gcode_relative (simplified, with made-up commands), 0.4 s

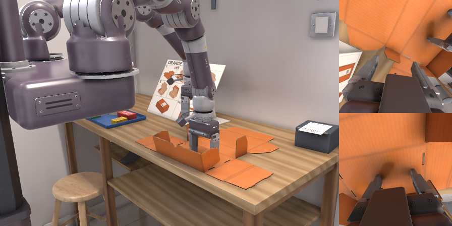R 471 -43 15, 0 0 -100, 4 -100 0, 82. L 562 113 99, -5 -2 -100, -93 -35 6, 94. Base. Camera -214 -734 428, 60 76 -26, 78 -63 -3

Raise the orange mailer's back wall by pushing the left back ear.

T1 G91 G1 X0.0 Y0.0 Z0.0 A0.0 B0.0 C0.0 S82.0
T2 G91 G1 X-0.1 Y2.5 Z-0.3 A-0.2 B0.1 C-14.4 S94.0
